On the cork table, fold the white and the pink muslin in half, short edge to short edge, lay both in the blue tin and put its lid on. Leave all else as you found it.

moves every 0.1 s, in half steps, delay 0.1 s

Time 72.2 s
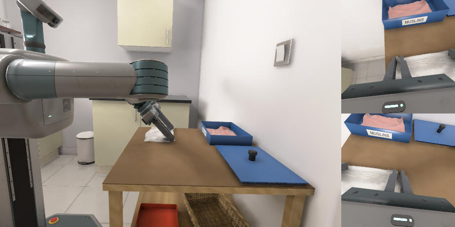C511 R505568446567574501500501400015e485500367 L504568495567574500500500400014e432490570

R500506504 L499506493
R501504503499500502495 L499504493
R499502502 L498502495
R500502500
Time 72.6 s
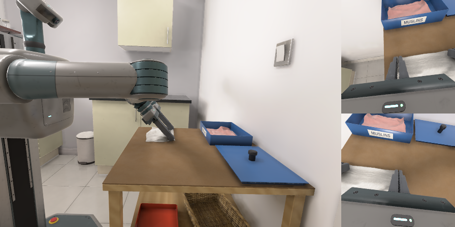C511 R505568448567574501500500400002e485500368 L504568494568574501501500400006e433490569

L499502497499500502500
R500502500500500500500
hold
hold
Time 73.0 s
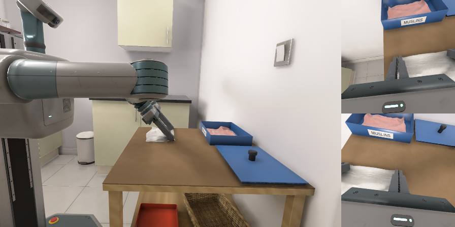C511 R505568448567574500500500400002e485500369 L504568494567574501501500400006e433490569

hold
L499502497499500502497
hold
hold
R499500497 L500502500502500501500
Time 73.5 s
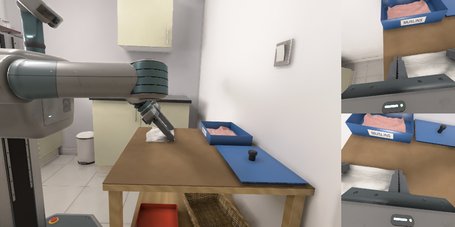C511 R505568448567574500500500400002e485500369 L504567494567574500501500400002e433490569

L500502500502500501497
hold
hold
R498470499 L498470499
R500436500 L498438499
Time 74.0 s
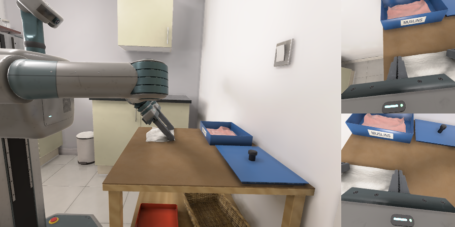C511 R505568448567574500500500400002e485500369 L504567494567574500501500400002e434490569

R507400499 L505400498e479444503
R514380498 L514380498e479434499
R529372499 L529372499e483432494
R544372501 L547372500e489436490
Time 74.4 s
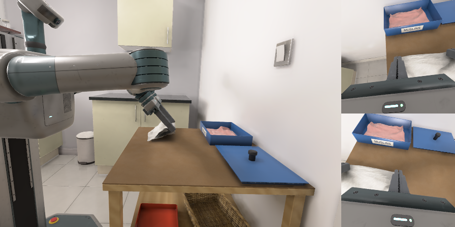C511 R506554448567574500500500400002e484491367 L506554494567574500501500400002e430483570

R565384503 L567382503e500440482
R584400505 L586400506e514450476
R608436506 L607436507e533470469
R619472506 L621474507501502498500e548488465
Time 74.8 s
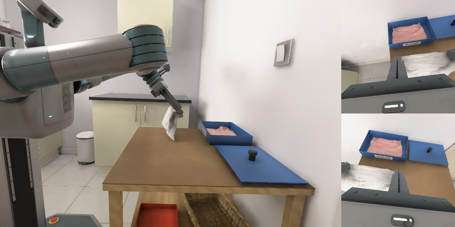C511 R516535449567575500500500400002e482480365 L516535494566575501501500400002e430472567

R613504505 L614504508e551506467
R593518505 L592516507e545510471
R556516503 L556514505
hold
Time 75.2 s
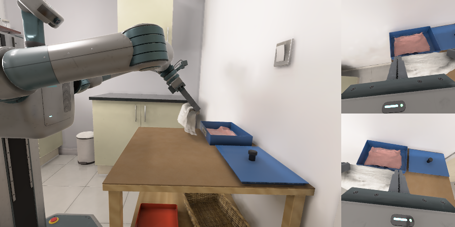C511 R535532450566575500500500400002e483480365 L535533496566575500500500400002e437470561

hold
hold
hold
R499500497500502500500
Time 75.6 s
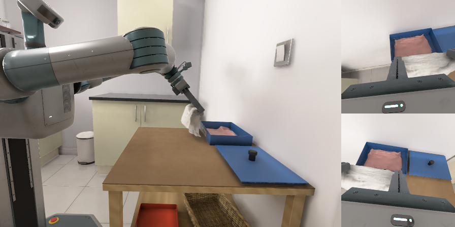C511 R538533450567574500500500400002e483482365 L538533496567574500500500400002e439471560

hold
hold
hold
hold
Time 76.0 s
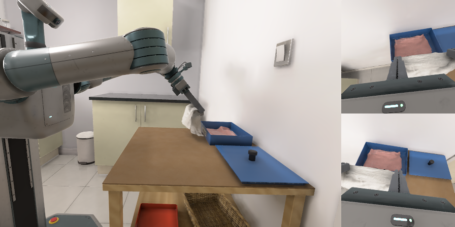C511 R538534450567574500500500400002e483482366 L538534496567574500500500400002e439471560

hold
hold
hold
hold
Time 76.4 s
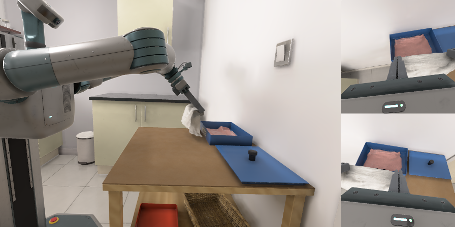C511 R538534450567574500500500400002e483482366 L538534496567574500500500400002e439471560

hold
hold
hold
hold
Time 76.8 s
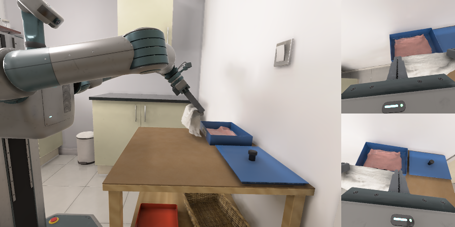C511 R538534450567574500500500400002e483482366 L538534496567574500500500400002e439471560

hold
hold
hold
hold
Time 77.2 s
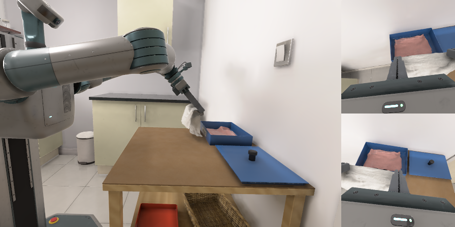C511 R538534450567574500500500400002e483482366 L538534496567574500500500400002e439471560

hold
R521510497 L521510497
R546524498 L547524498
R576540499 L577540497
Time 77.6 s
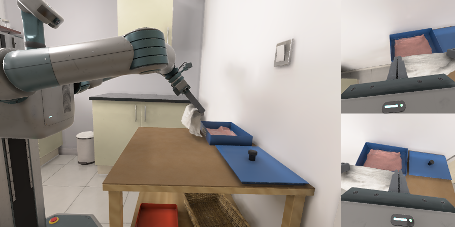C511 R540534450567574500499500400002e483482366 L540534496567574500500500400002e439471560

R593548500 L594548499e560526458
R600550499 L601550498e564526451
R603548498 L603546498e566528445
R604544497 L601544498499500497500e564532444
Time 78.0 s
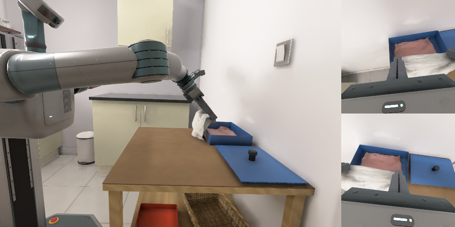C511 R556543450566575499499500400002e484488369 L556543496566575500500500400002e448475554

R603540498 L602540500e564536442
R603540498 L602540500e563538437
R598540499 L600540499
R588548498 L589546499
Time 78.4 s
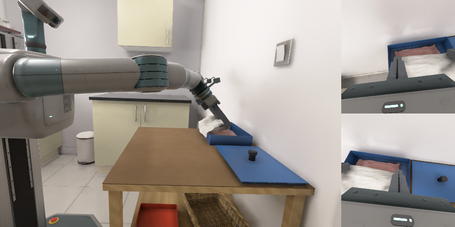C511 R573550450566575500499500400002e484495376 L574550496566575500500500400002e458480544

R575554496 L574552498
R553558497 L552556498
R532552498499500497530 L534552499501500498530
R514534498 L516536499
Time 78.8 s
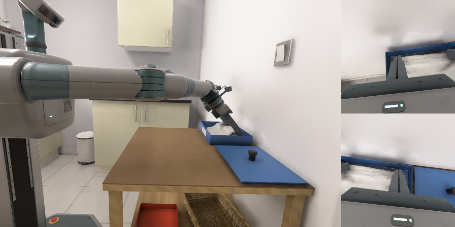C511 R586560450566575500499500400002e482503388 L586560496567575500500500400007e466488535

R504516500 L505516498
hold
R496498498
hold
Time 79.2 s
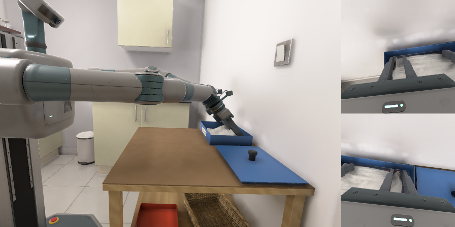C511 R587563450567574499499500400032e480506391 L588563496567574500500500400032e468491533

L497498496
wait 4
R495496496 L496496498
R494496495
hold
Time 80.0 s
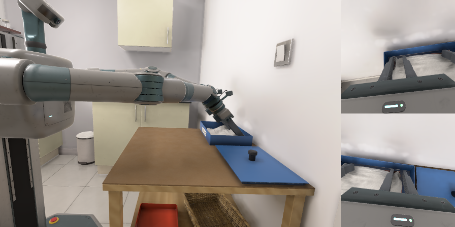C511 R587563450567574499499500400032e481506391 L588564496567574500500500400032e468491533

R495496497 L496496498
hold
hold
R496470498 L496470498e503488493
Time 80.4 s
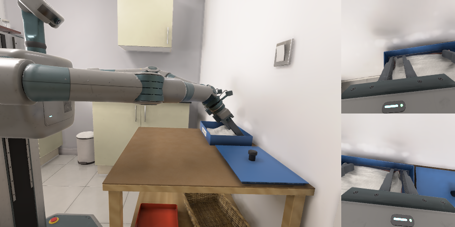C511 R587563450567574499499500400032e481506391 L587563496567574500500500400032e468491533

R495440496 L496440498e498470495
R494410488 L488406501499500502500e491450500
R492402476502500501506 L473394505499500506500e482446509
R489424453 L444406515499498511500
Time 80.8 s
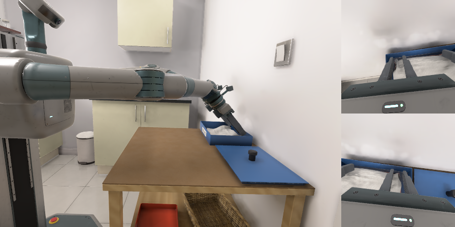C511 R587556450567574499499500400032e481502389 L587556496567574500500500400032e467486534

R487456430501500503500 L418428523500498518500
R483482414 L399448529500500522500
R482490407501498503511 L391456532499500524500
R481492406501498503500 L386460534499500524500e447464550
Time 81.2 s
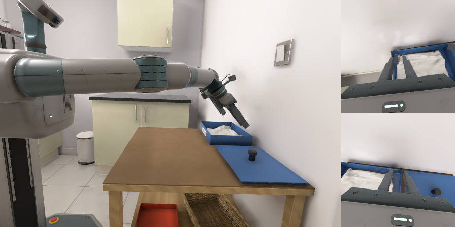C511 R585546440566575500499500400038e484495376 L576542499561579500500500400032e460477540

R481492406e507504401 L384458533499500524500
R481494406 L386458534500500527500
R483494405500498504513 L386460534500498527500
R483498405 L386462534500498527500
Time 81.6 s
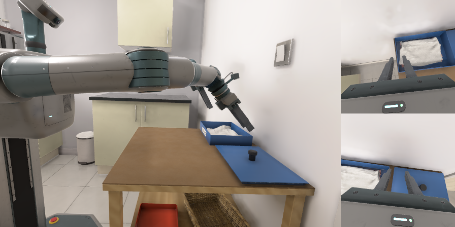C511 R582545425566575501500500400049e485494357 L557535506550587500500500400032e450471550

R483504405 L386464534499498524500e449480537
R482516405 L384468533499500524500e449484537
R482528407 L386474534500500522500e450488536
R484536417 L399482529499500520500e456496532
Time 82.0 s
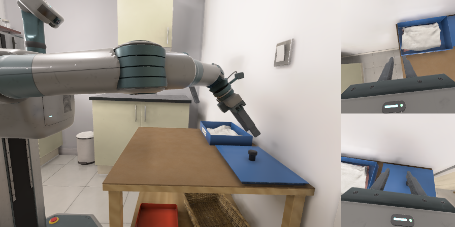C511 R580546409565576501501500400062e483494341 L538529512537593500501500400032e441467557

R487536434 L420490524499500515500
R491524458 L448494515
hold
R496502494 L491498500501500503500
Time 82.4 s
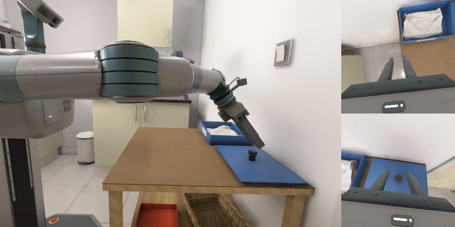C511 R578552397565576501501501400062e481497330 L524527516529596500501499400032e433467563

hold
hold
hold
hold
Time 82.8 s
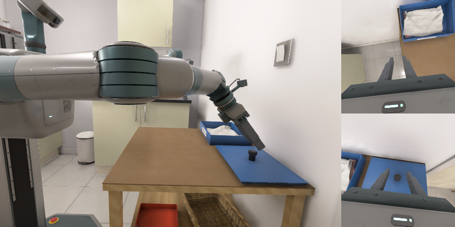C511 R578552396564577501501500400062e481498329 L523527517528596500501500400032e433467563

R500498500
hold
hold
hold
hold
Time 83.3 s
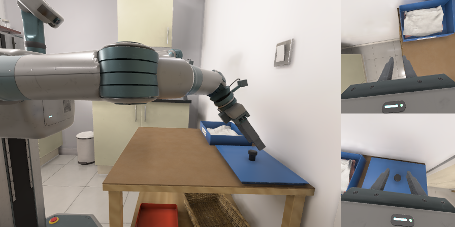C511 R578552397564577501501500400062e481498329 L523527517528596500501500400032e433467563

R497518496500500500490
R497540496
R497556496
R497556496
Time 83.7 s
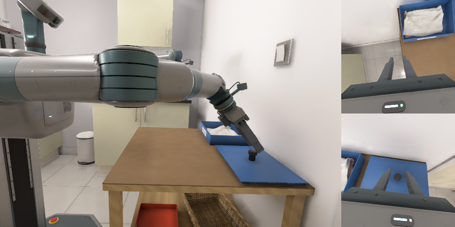C511 R578556396564577501501500400052e481499329 L523527517528596500501500400032e433467563

R496538498
R496518498500500500500
R498502499
R498498499500500500460
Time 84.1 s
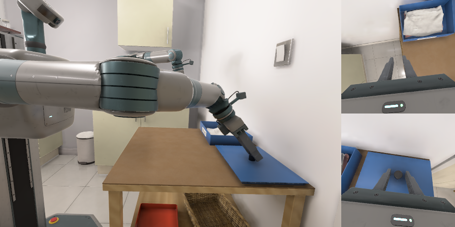C511 R578563396564577501501500400052e481503329 L523527517528596500501500400032e433467563

R498498499500500500460
R498498499500500500460
R498498499500500500490
R498498499500500500490
R498498499500500500490
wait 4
R498470499
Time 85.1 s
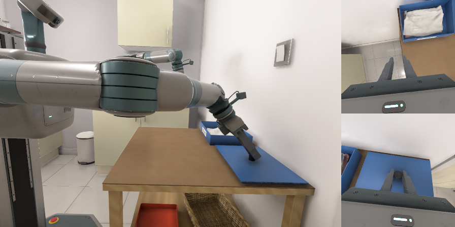C511 R578563396564577501501500400029e481503330 L523527517528596500501500400032e433467563

R498440499
R498410504
R496402513
R493422548
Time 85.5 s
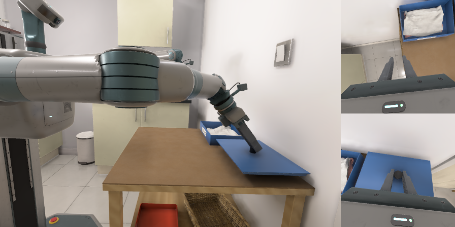C511 R578554397564577501501500400029e481499330 L523527517528596500501500400032e433467563

R491448587
R489474619 L498498499
R489488634
R489494639
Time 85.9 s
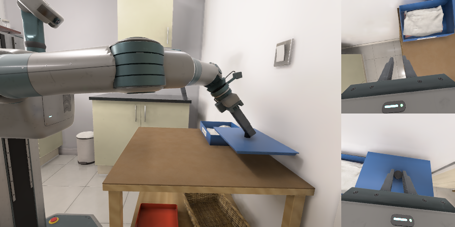C511 R577545412564577501501500400029e483493340 L523527517528596500501500400032e433467563

R487494638
R488496636500502500500
R488496636
R487496638
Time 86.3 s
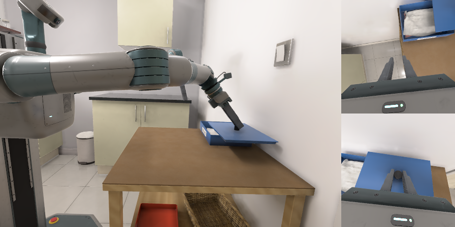C511 R576545435563577500500500400029e485493361 L523527517528596500501500400032e433467563

R487496638
R487496638
R487498633
R489510610
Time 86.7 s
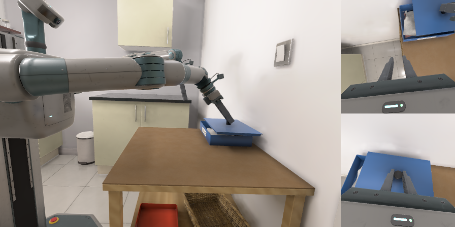C511 R574545459563578500500500400029e481494387 L523527517528596500501500400032e433467563

R490520580
R493520541
hold
hold
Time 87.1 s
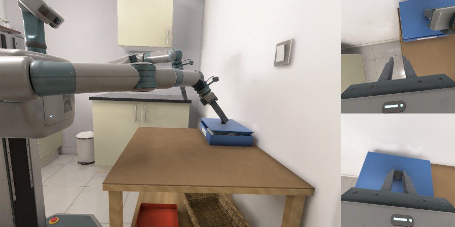C511 R573549473564577500500500400029e473497409 L523527517528596500501500400032e433467563

hold
hold
R495496497
R495498497
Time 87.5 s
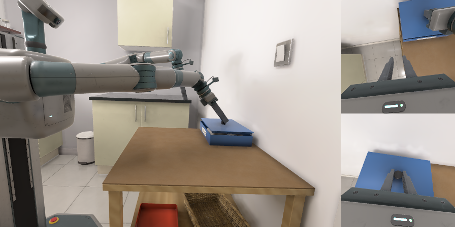C511 R574549473564577500500500400029e473497409 L523527517528596500501500400032e433467563

R493502497501502498500
R493508497
R494510495
R494510495
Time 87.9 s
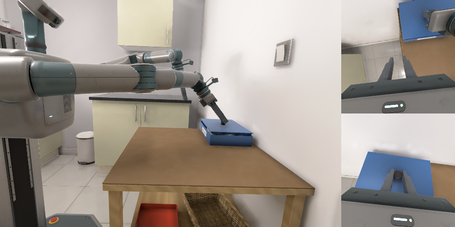C511 R573550473564577500499500400029e473498409 L523527517528596500501500400032e433467563

R495510496
R495510497
R495510497
R494512499
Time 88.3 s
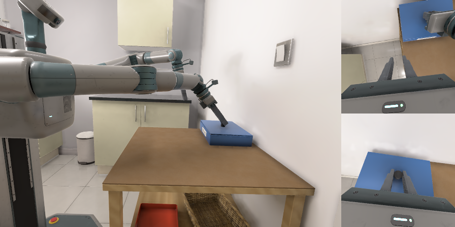C511 R573552473564577500499500400029e474499408 L523527517528596500501500400032e433467563

R496514500
R496514500
hold
R496498498
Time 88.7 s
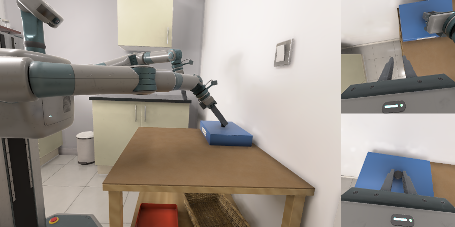C511 R573552473565576499499500400029e474500408 L523527517528596500501500400032e433467563

hold
hold
hold
R496498498501500498500
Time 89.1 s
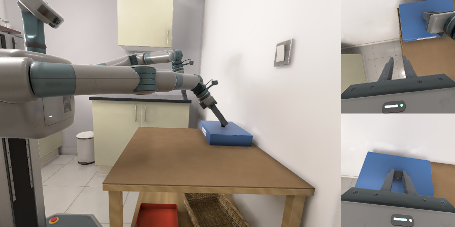C511 R573553473564577499499500400029e474500408 L523527517528596500501500400032e433467563

hold
R494498499
R491498500502500501500
hold
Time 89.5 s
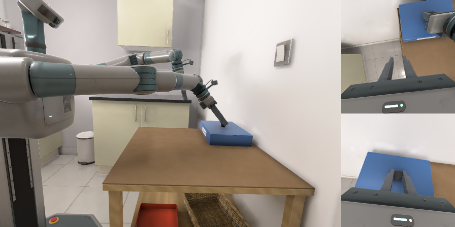C511 R573552473565576499499500400029e474500408 L523527517528596500501500400032e433467563

R491500500
R494500499502500501519
hold
hold
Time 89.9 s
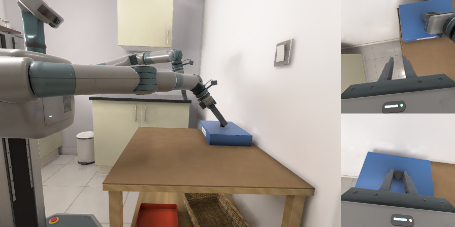C511 R572553473564577500499500400047e474499408 L523527517528596500501500400032e433467563

hold
R496484494500500500511
R496458494
R486430491500500500505
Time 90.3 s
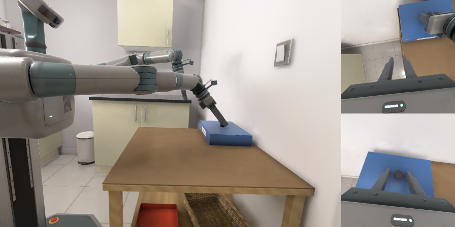C511 R572552473564577500499500400059e474499408 L523527517528596500501500400032e433467563

R464416483
R440416473
R412422462
R395428456
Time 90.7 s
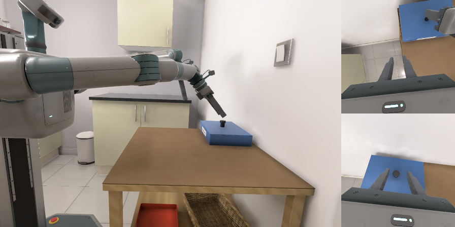C511 R566539471564576500499500400064e476491401 L523527517528596500501500400032e433467563

R383430453
R385434453
R398442458
R419454465499500502500e502470454
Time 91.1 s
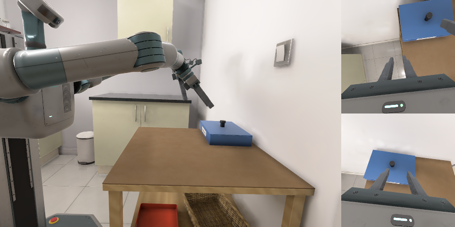C511 R548527464565576500499501400064e480480383 L523527517528596500501500400032e433467563

R449472478
hold
hold
hold
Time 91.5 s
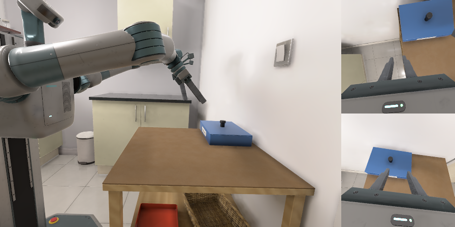C511 R540523460565576500500501400064e480475377 L523527517528596500501500400032e433467563

hold
hold
hold
hold
